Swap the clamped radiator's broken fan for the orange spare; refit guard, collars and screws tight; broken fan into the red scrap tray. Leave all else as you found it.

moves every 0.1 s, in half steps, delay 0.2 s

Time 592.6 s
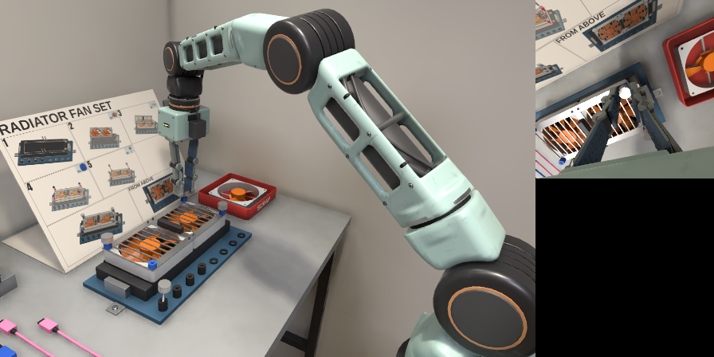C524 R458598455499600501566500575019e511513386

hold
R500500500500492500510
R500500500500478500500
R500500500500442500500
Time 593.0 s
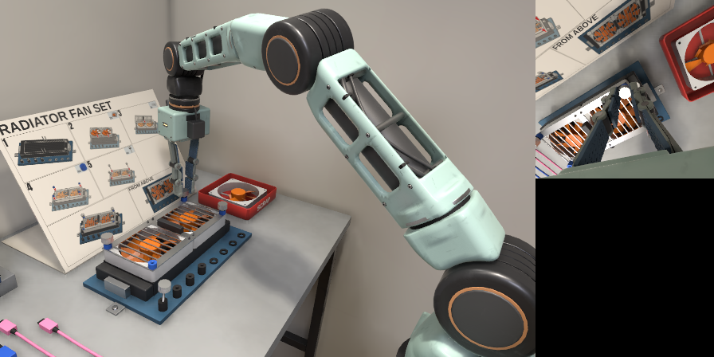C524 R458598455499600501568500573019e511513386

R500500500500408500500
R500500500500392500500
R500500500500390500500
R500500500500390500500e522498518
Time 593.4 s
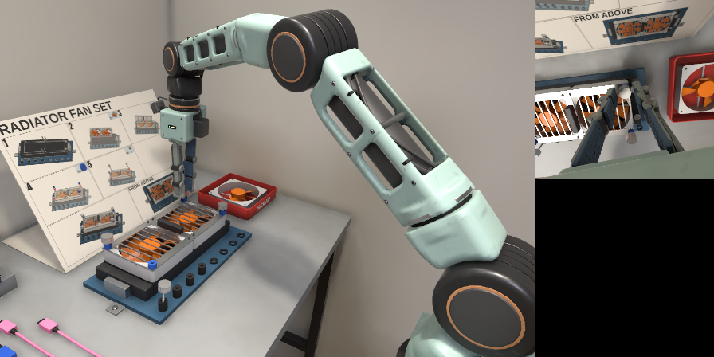C524 R458598455500600501523500597029e512513387

R500500500500390500500
R501498502500390500500
R500500500500388500500
R500500500500390500500
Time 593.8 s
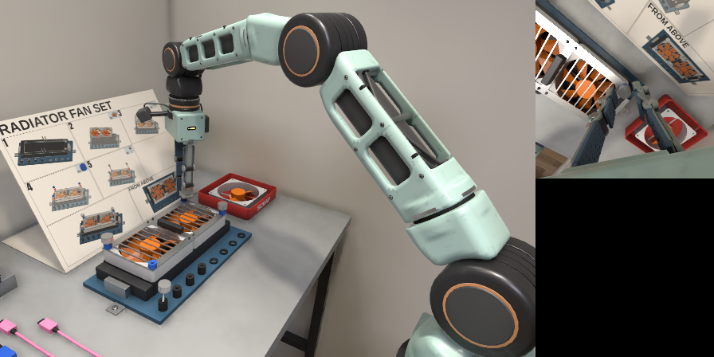C524 R458598455500600501443499582029e516512391

R499500498500390500500
R500500500500388500500
R500500500500390500500
R500500500500390500500
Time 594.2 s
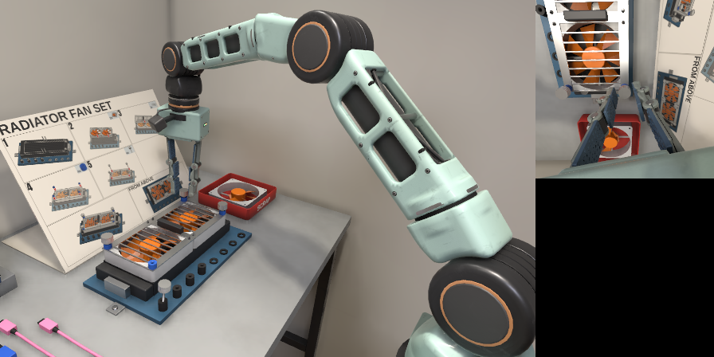C524 R458598455500600501401500512029e519512394

R500500500500390500500
R500500500500390500500
R500500500500390500500
R500500500500390500500e519508521
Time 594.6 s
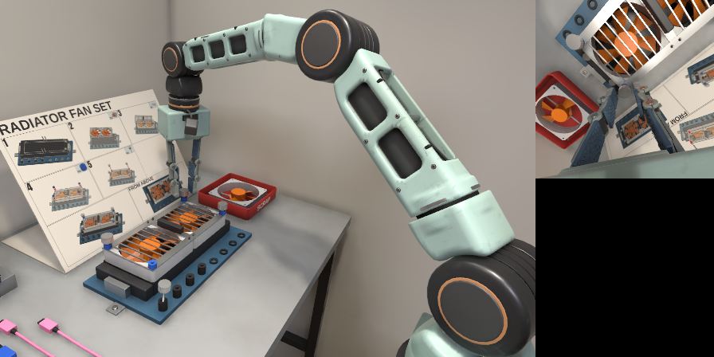C524 R458598455500600501425500433029e522513397

R500502500500390500500
R501502502500390500500
R500500500500392500500
R500500500500392500500
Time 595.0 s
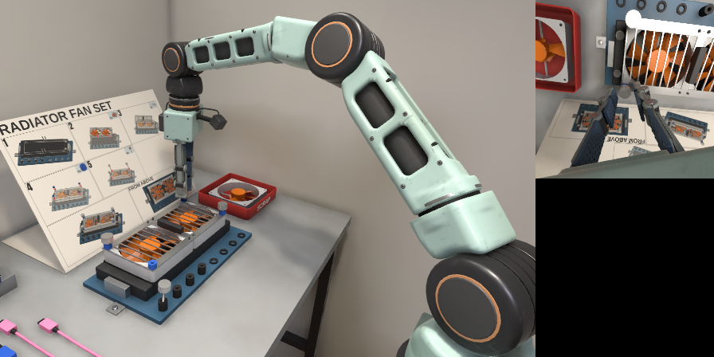C524 R458599455500600501501501400029e526514401

R500500500500390500500
R500500500500388500500
R500500500500390500500
R500500500502390499500
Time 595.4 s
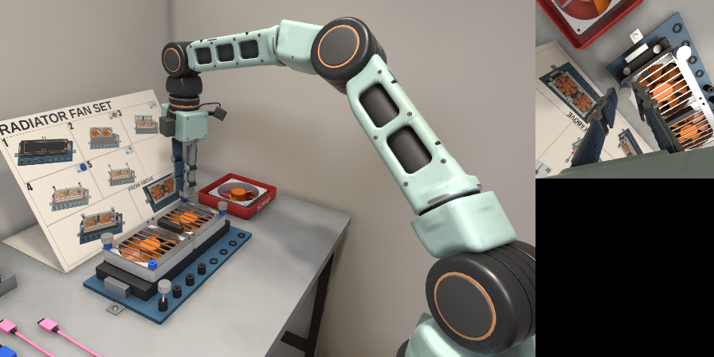C524 R458598455500600500575501434029e529516404

R500500500500390500500
R502500499500390500500e516514520
R500502500500390500500
R500500500500390500500
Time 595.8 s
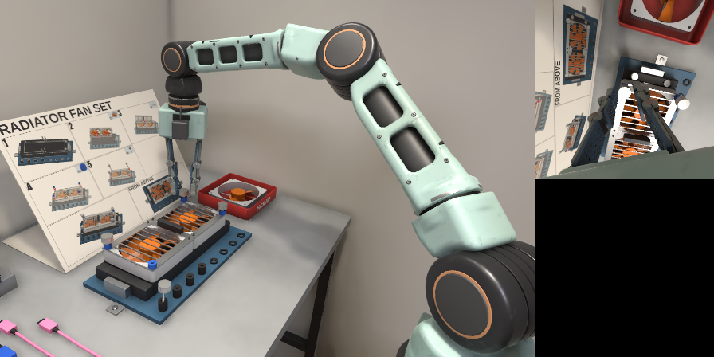C524 R458598455500600501599500512029e531518407

R498500501500396500500
R500500500500436500500
R499502498500480500500
hold
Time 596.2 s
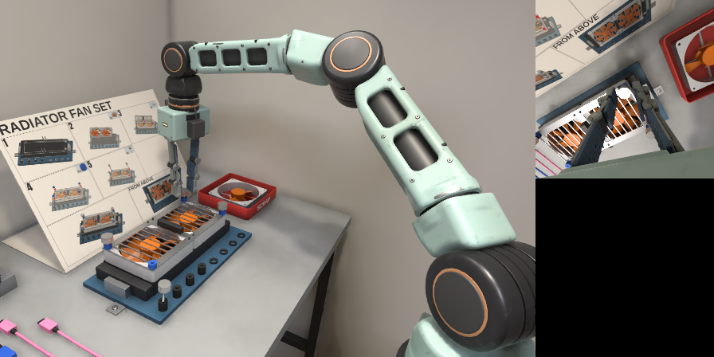C524 R458598455500600501563499578029e534521410

hold
R500498500500508500483
R500498500500522500500
R500500500500556500500
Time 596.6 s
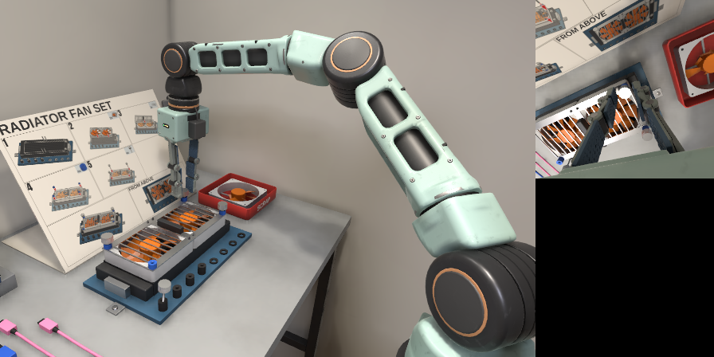C524 R458599455500600501561499579029e534521410

R500502500500592500500
R500502500500608500500
R500502500500612500500
R500502500500612500492e494490489
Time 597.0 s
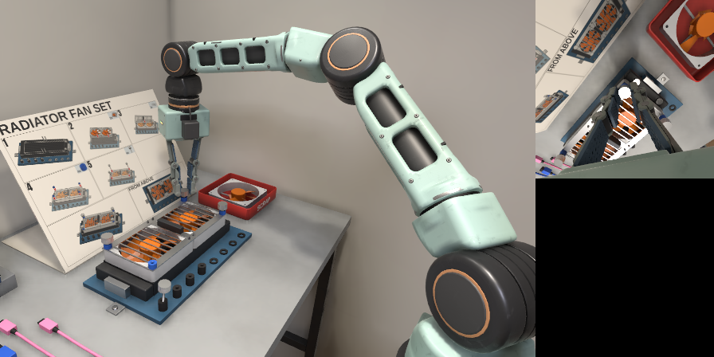C524 R458598455500600501592500540020e533520409

R500500500500610500500
R500502500500610500500
R500502500500612500500
R500500500500610500500
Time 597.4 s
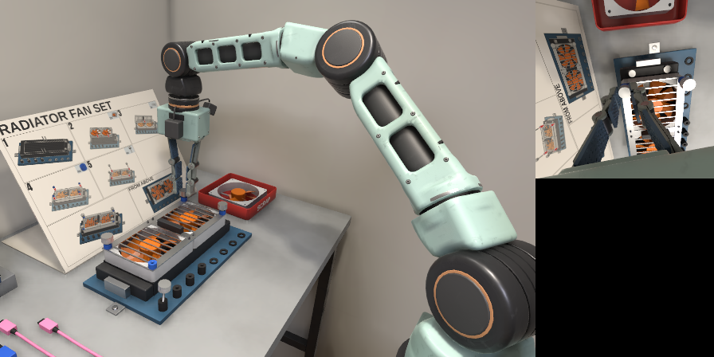C524 R458598455500600501591500458019e530517406

R500500500500610500500
R500500500500612500500
R500500500500610500500
R500500500500610500500
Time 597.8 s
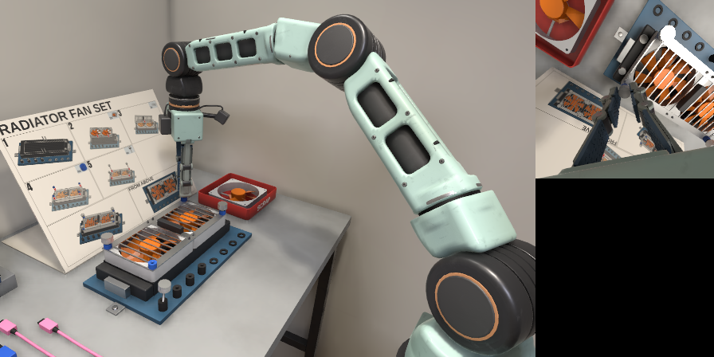C524 R458598455500600501528501404019e527515402

R500500500500610500500
R500500500500610500500e489498489
R500500500500610500500
R500500500500610500500
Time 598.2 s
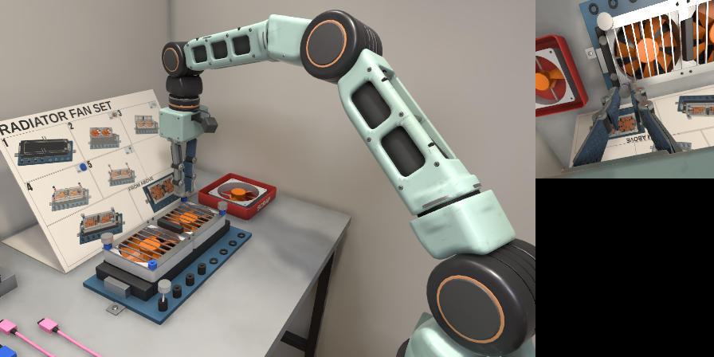C524 R458598455499600501447500415019e524513399

R500502500500612500500
R500502500500610500500
R500500500500610500500
R500500500500608500500
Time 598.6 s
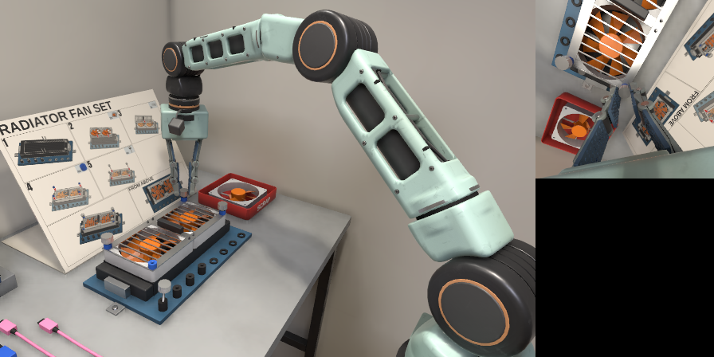C524 R458598455500600501401500484019e521513396

R500500500500610500500
R500500500500610500500
R500502500500610500500
R500502500500610500500
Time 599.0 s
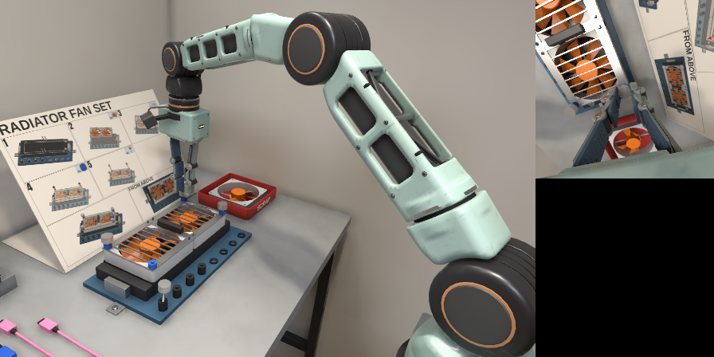C524 R458598455500600501422499563019e518512392

R500500500500610500500e490500491
R500502500500612500500
R500502500500610500500
R500500500500610500500
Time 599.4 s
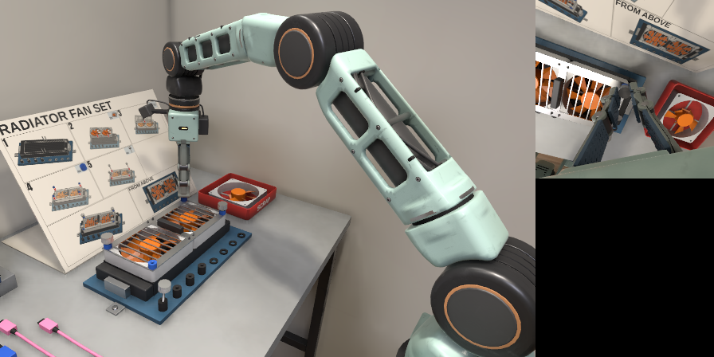C524 R458598455500600501495499600019e515513389

R500500500500602500500
R500500500500564500500
R500500500500524500500
hold
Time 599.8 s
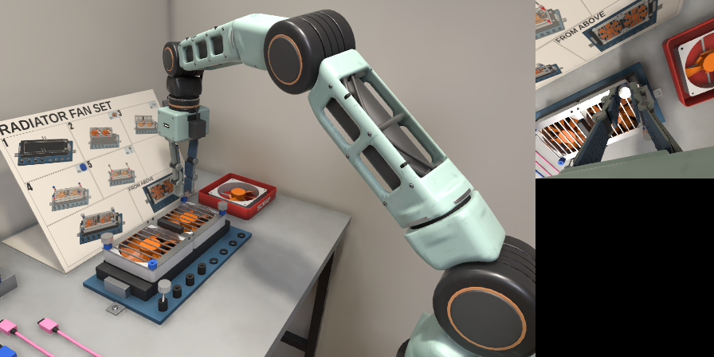C524 R458598455500600501566500575019e511513386

hold
R500500500500490500510
R500500500500476500500
R500500500500442500500
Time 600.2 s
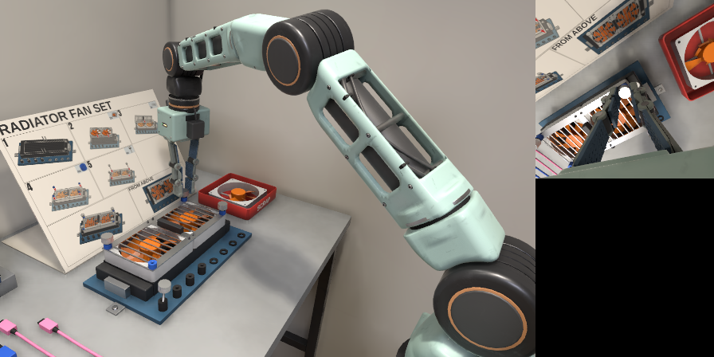C524 R458598455500600501569500573019e511513386

R500500500500408500500
R500500500500392500500
R500500500500390500500
R501500502500390500500
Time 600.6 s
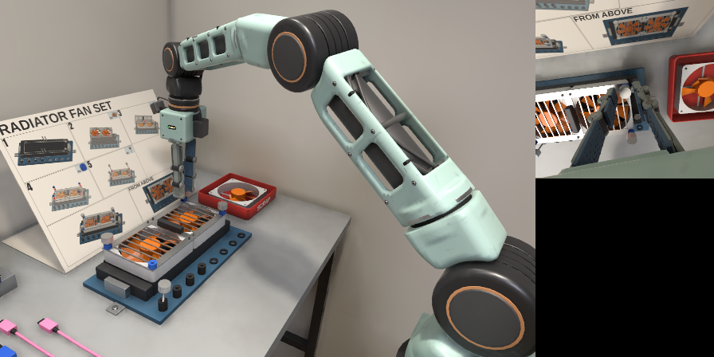C524 R458599455500600501523499597029e513513387

R501500502500390500500
R500500500500390500500
R500500500500390500500
R500500500500390500500
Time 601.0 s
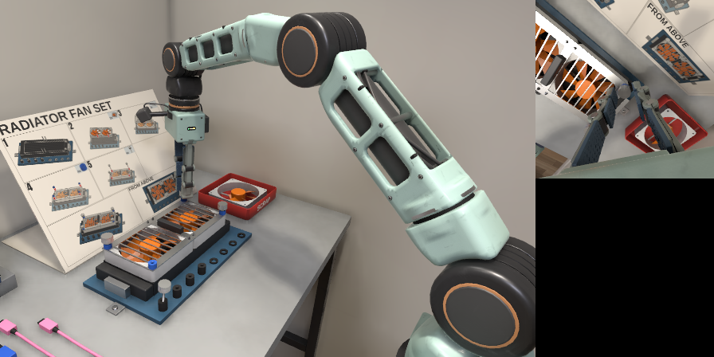C524 R458599455500600501443499582029e516512390

R500500500500390500500
R500500500500388500500e520502520
R500500500500388500500
R500500500500390500500
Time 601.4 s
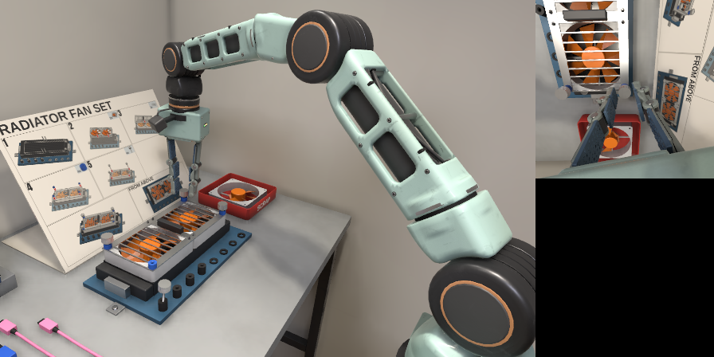C524 R458599455500600501401500512029e519512393

R499500498500390500500
R500500500500390500500
R500500500500390500500
R500500500500390500500
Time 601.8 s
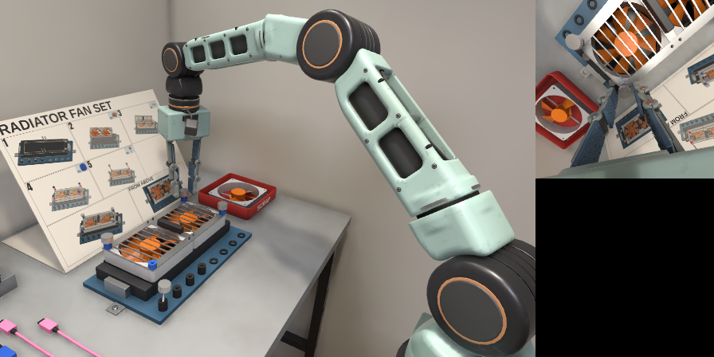C524 R458599455499600501425500433029e523513397

R500502500500390500500
R500502500500388500500
R500500500502388499500
R500498500502390499500
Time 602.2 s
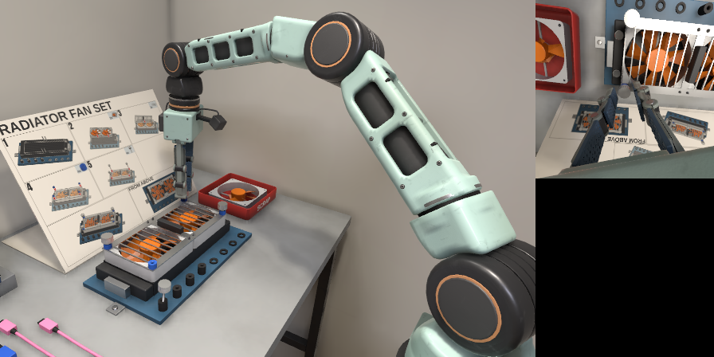C524 R458599455499600501500501400029e526514400

R500500500500390500500e517512522
R501502502500390500500
R501500502500388500500
R499498498500390500500
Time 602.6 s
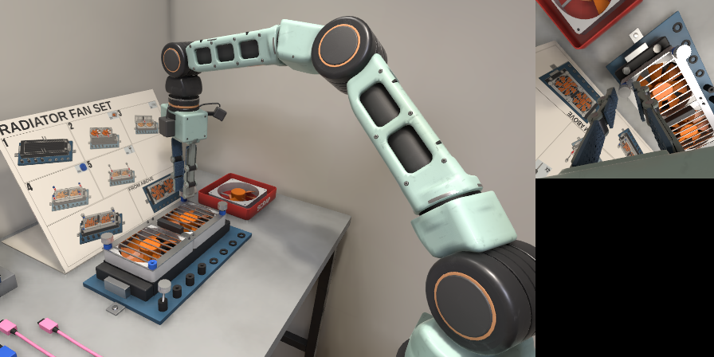C524 R458599455500600501575501433029e529516404

R500500500500390500500
R500502500500390500500
R500500500500390500500
R500500500500390500500
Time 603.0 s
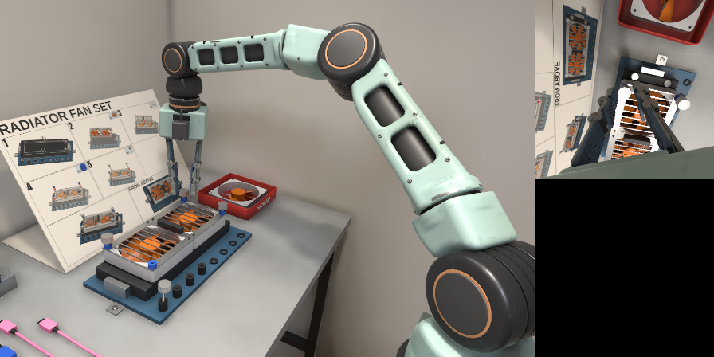C524 R458599455500600501599500512029e532518407

R500502500500396500500
R500500500500436500500
hold
hold
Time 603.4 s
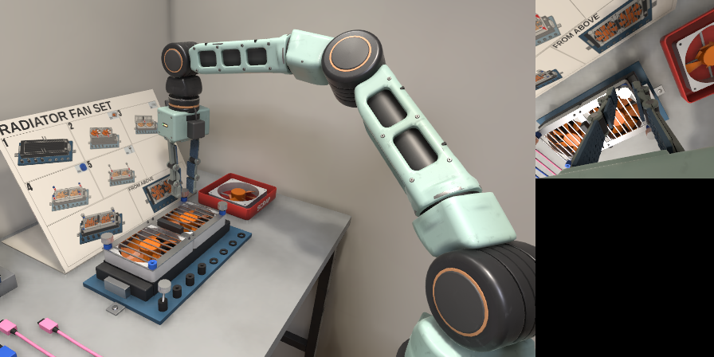C524 R458599455500600501563500578029e533521410

R500502500500500500500
hold
R500500500500502500483
R500500500500508500500
R500500500500522500500e503500501
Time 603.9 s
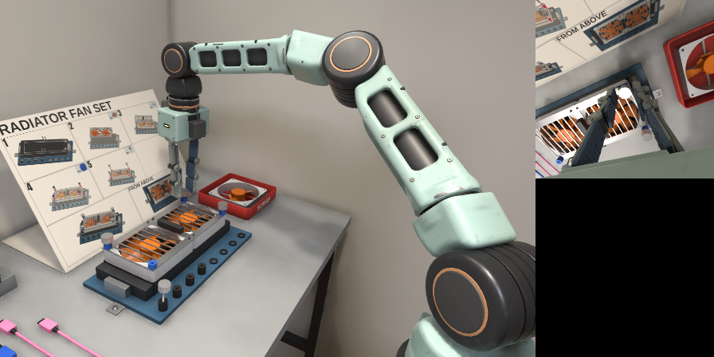C524 R458599455500600501560500580029e534521410

R500500500500558500500
R500500500500592500500
R500500500500608500492
R500500500500612500500
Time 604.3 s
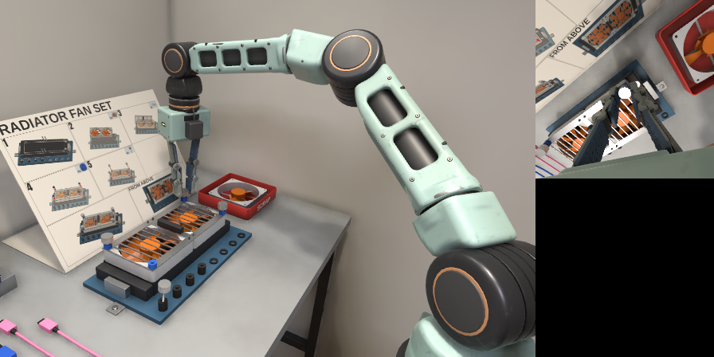C524 R458599455500600501582500558019e533521410

R500500500500610500500
R500500500500610500500
R500500500500612500500e491492488
R500500500500610500500
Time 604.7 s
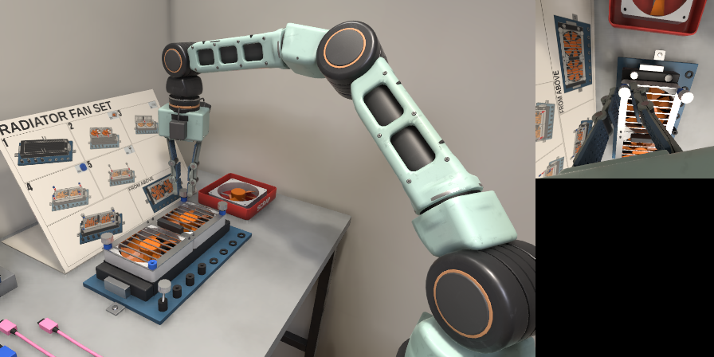C524 R458599455500600501597501477019e531517407

R500500500500610500500
R500500500500612500500
R500500500500612500500
R500500500500610500500
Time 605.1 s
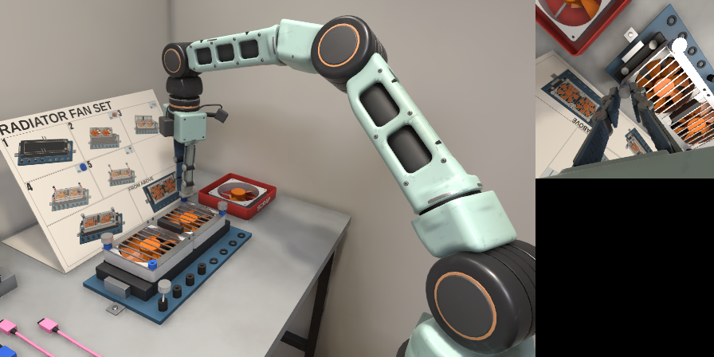C524 R458599455499600501548501412019e529515403

R500500500500610500500
R500500500500610500500
R500500500500610500500
R500500500498610501500
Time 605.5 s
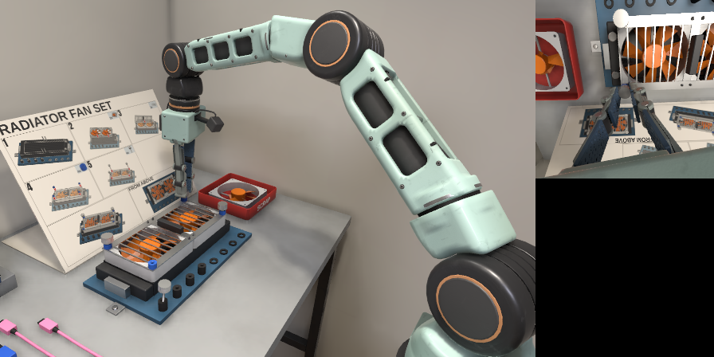C524 R458599455499600501465501406019e525513400

R500500500498610501500e490500491
R500500500500608500500
R500500500500610500500
R500500500500610500500
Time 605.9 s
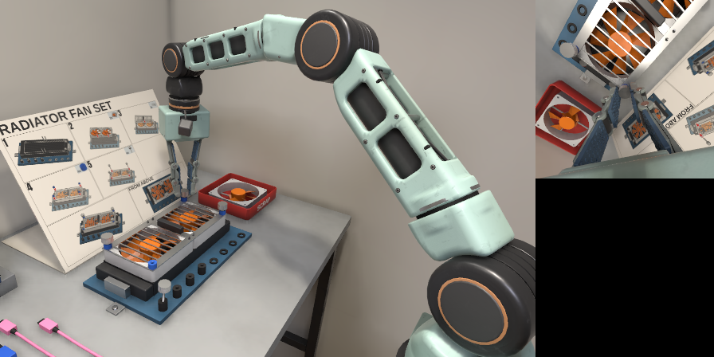C524 R458599455500600501407500463019e522513396

R500500500500610500500
R500500500500612500500
R500500500500610500500
R500500500500608500500
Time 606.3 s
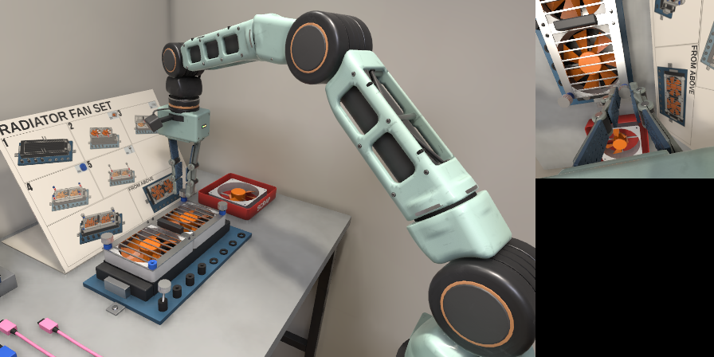C524 R458599455500600501411499545019e519512393

R500500500500610500500
R500500500500610500500
R500500500500610500500e489500489
R500500500500610500500
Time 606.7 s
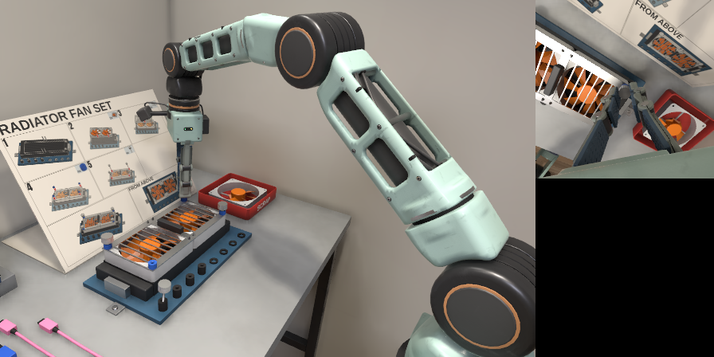C524 R458599455500600501475499597019e515513390

R500500500500610500500
R500500500500602500500
R500500500500564500500
R500500500500522500500
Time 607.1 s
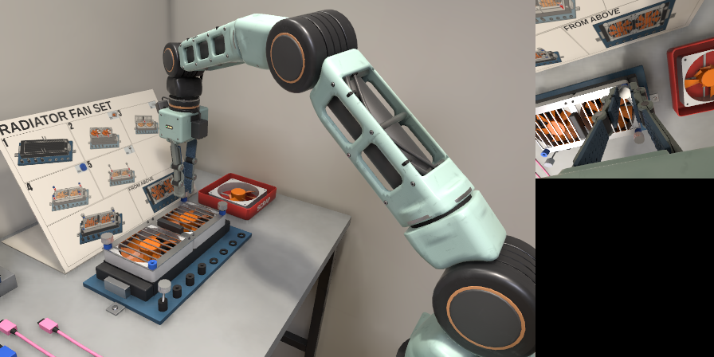C524 R458599455500600501555500584019e512513387

hold
hold
R500500500500492500510
R500500500500478500500
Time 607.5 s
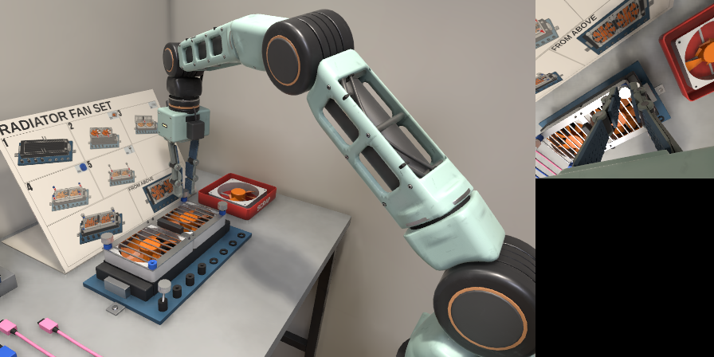C524 R458599455500600501569500572019e511513386

R500500500500442500500
R500500500500406500500
R500498500500392500500
R500498500500390500500
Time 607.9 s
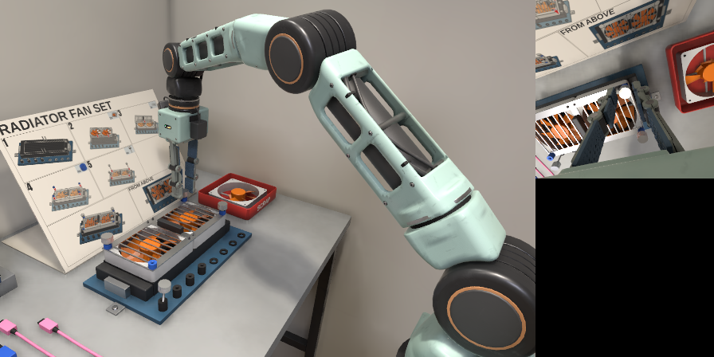C524 R458599455500600501543499590029e512513387

R501500502500386500500
R501500502500396500500
R500500500500436500500
R500500500500478500500
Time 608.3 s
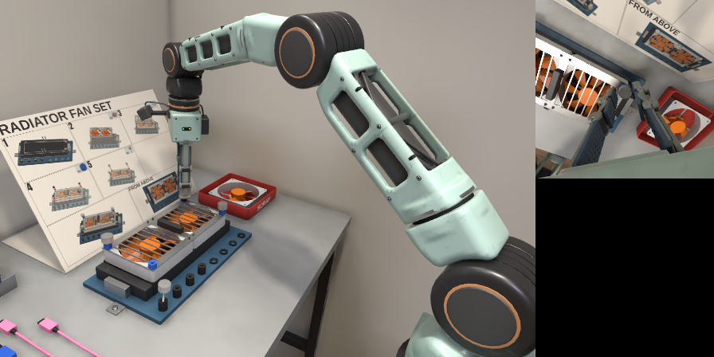C524 R458599455500600501461499592029e515512390

hold
hold
R499500498500508500479
R499500498500522500500
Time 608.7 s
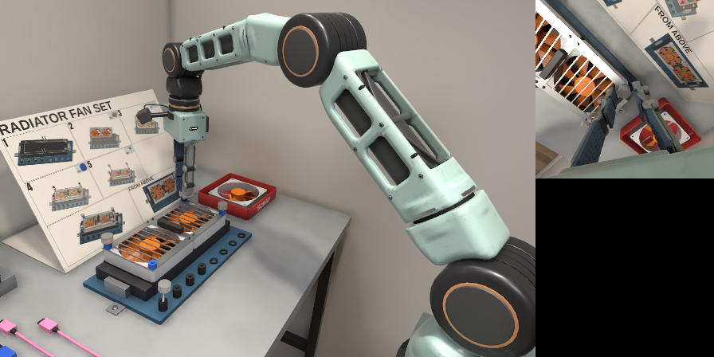C524 R458599455500600501445499583029e516512391

R500500500500558500500
R501500502500594500500
R502500499500608500500e490500491
R502500499500612500500
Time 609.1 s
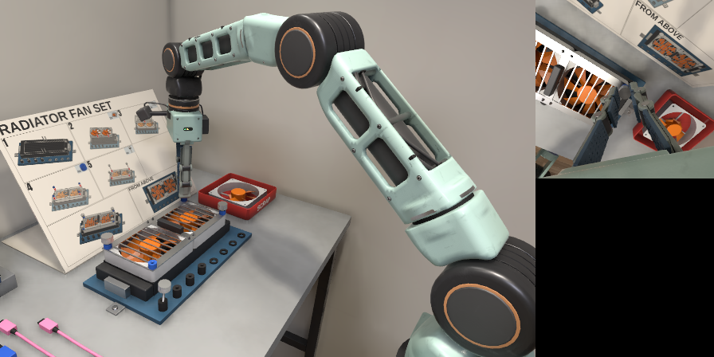C524 R458599455499600501474499596020e515512390

R502500499500612500500
R500500500500604500500
R500500500500564500500
R500500500500524500500
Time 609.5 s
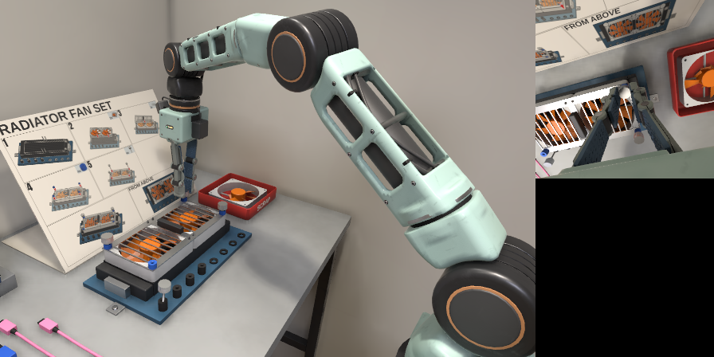C524 R458599455499600501554500584019e512513387

hold
hold
R500500500500502500511
hold
hold
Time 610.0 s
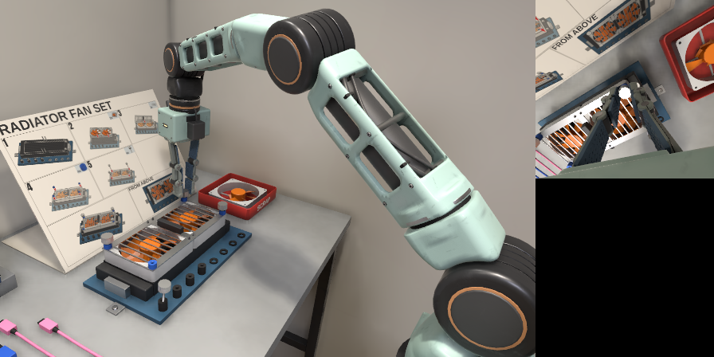C524 R458599455499600501568500573019e511513386

hold
R500498500500482500500
R500494500500452500500
R500490500500424500500
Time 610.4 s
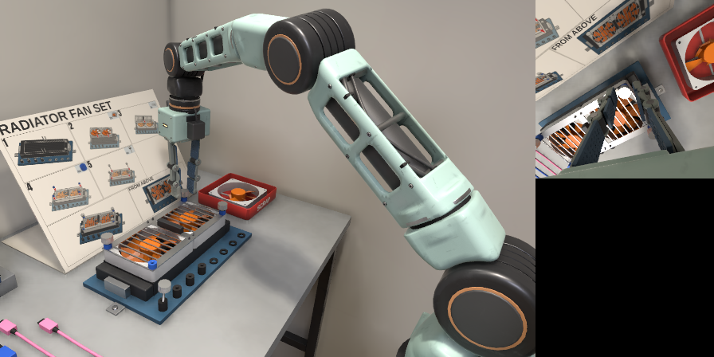C524 R458599455499600501569500572030e511513386

R500490500500402500500
R500488500500392500500
R500488500502390499500
R500488500502388499500
